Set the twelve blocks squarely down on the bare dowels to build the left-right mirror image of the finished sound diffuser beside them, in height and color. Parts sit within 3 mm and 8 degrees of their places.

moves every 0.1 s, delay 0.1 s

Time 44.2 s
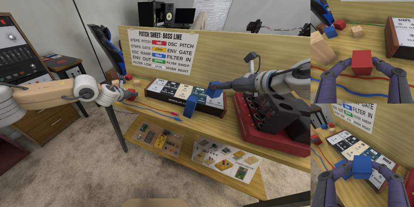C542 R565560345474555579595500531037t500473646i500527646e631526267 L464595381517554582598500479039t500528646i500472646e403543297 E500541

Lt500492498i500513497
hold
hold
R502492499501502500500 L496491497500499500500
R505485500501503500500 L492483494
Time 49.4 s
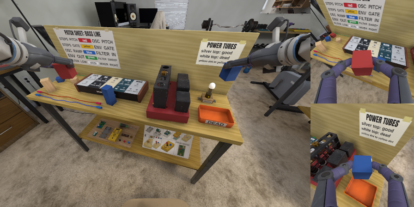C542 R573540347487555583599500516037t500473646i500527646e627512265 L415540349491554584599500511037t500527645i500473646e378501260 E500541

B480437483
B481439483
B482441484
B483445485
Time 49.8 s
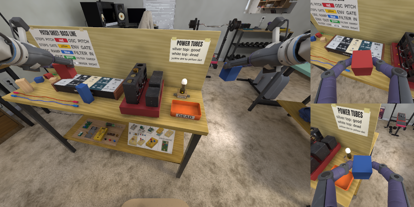C542 R573540347487555583599500516037t500473646i500527646e624512267 L415540349491554584599499511037t500527645i500473646e375501261 E500541

B484450486
B486454487
B487457489
B488463490
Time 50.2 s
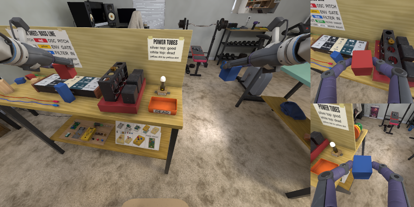C542 R573540347487555583599500516037t500473646i500527646e627512265 L415540349491554583599500511037t500527645i500473646e378501260 E500541

B490468491
B492474493
B494479495
B496485496
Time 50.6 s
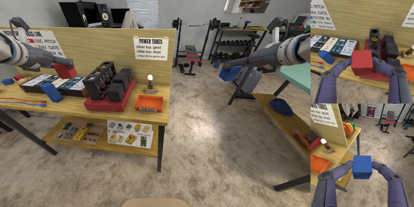C542 R573540347487555583599500516037t500473646i500527646e625512266 L415540349491554583599500511037t500527645i500473646e377501261 E500541

B498492498
hold
hold
hold
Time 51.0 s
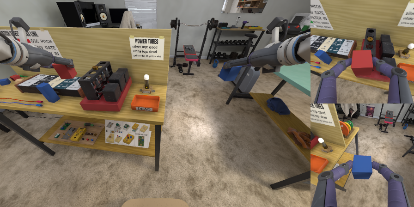C542 R573540347487555583599500516037t500473646i500527646e627512265 L415540349491554583599500511037t500527645i500473646e378501261 E500541

hold
hold
B500498501
B501495504
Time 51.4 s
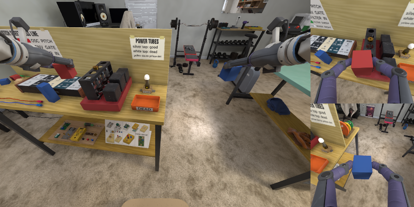C542 R573540347487555583599500516037t500473646i500527646e627512265 L415540349491554584599499511037t500527645i500473646e378501260 E500541

B502491507
B504486510
B505482514
B506477518
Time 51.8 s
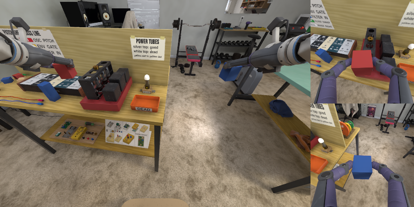C542 R573540347487555583599500516037t500473646i500527646e627512264 L415541349491554584599499511037t500527645i500473646e378501261 E500541

B507473521
B508469523
B509464527
B510460530
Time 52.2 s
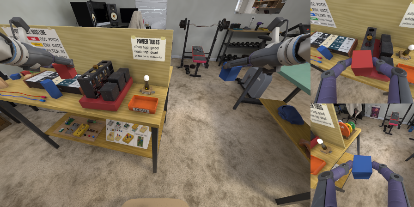C542 R573540347487555583599500516037t500473646i500527646e626512263 L415541349491554584599499511037t500527645i500473646e377501261 E500541

B511457533
B513454535
B514451537
B514448540
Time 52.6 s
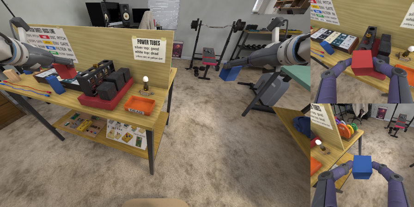C542 R573540347487555583599500516037t500473646i500527646e625512263 L415540349491554584599499511037t500527645i500473646e376501262 E500541

B515444544
B517441545
B517440545
B518436549
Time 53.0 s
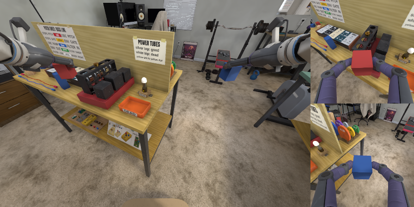C541 R573540347487555583599500516037t500473646i500527646e625512262 L415540349491554584599499511037t500527645i500473646e376501262 E500541

B518435550
B519432552
B520432552
B520431553
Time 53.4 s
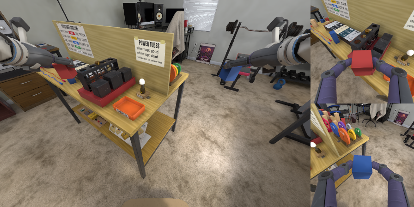C542 R573540347487555583599500516037t500473646i500527646e624512262 L415540349491554584599499511037t500527645i500473646e375501262 E500541

B521429555
B521429555
B521427556
B520429554
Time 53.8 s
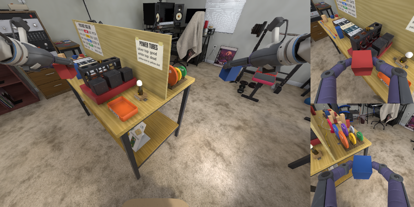C542 R573540347487555583599500516037t500473646i500527646e624512262 L415540349491554584599499511037t500527645i500473646e375501262 E500541

B521428555
B520430554
B520429555
B520431553
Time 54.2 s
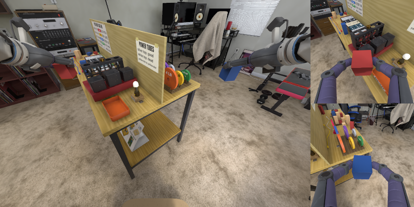C542 R573540347487555583599500516037t500473646i500527646e624512262 L415540349491554584599499511037t500527645i500473646e375501262 E500541

B520431553
B519434550
B518436549
B518437549
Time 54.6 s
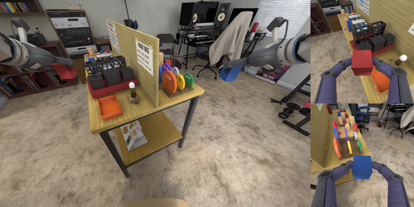C542 R573540347487555583599500516037t500473646i500527646e624512262 L415540349491554584599500511037t500527645i500473646e375501262 E500541

B518439547
B517441545
B515444543
B514448540
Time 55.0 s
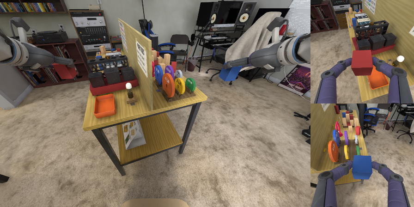C542 R573540347487555583599500516037t500473646i500527646e624512262 L415540349491554584599500511037t500527645i500473646e376501262 E500541

B513452537
B512455534
B512457533
B511461530
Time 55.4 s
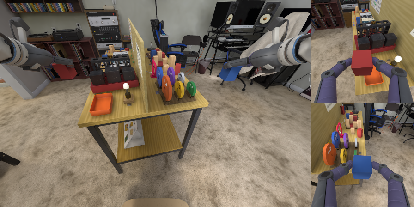C542 R573540347487555583599500516037t500473646i500527646e625512263 L415540349491554584599499511037t500527645i500473646e376501261 E500541

B509466526
B507470523
B506474519
B506478516
